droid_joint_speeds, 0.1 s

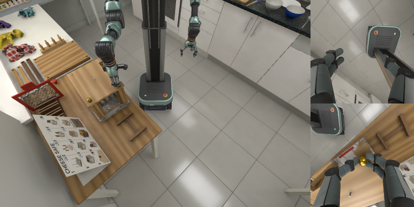R joints 32 -4 73 -3 -105 -5, 576 -208 1042, 0 0 -100, 99 11 0, 14, tips 0 -16 145, 12 15 146, -12 15 146. L joints -48 12 108 9 -60 94, 115 290 829, 0 0 -100, 1 -100 0, 90, tips 0 54 145, 12 -53 147, -12 -53 147. Torso joints 932. Base. Camera 1136 29 1734, -51 -2 -86, 0 100 -2

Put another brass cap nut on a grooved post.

[-0.02, -0.01, 0.02, 0.00, 0.01, 2.06, 1.00, 0.000, 0.012, 0.000, 0.000, 0.000, 0.000, 0.000, 0.000, 0.000, 0.00, 0.00, 0.00, 0.00, 0.00, 0.00, 0.29, 0.000, 0.000, 0.000, 0.000, 0.000, 0.000, 0.000, 0.000, 0.000, 0.000, 0.000, 0.000, 0.00]
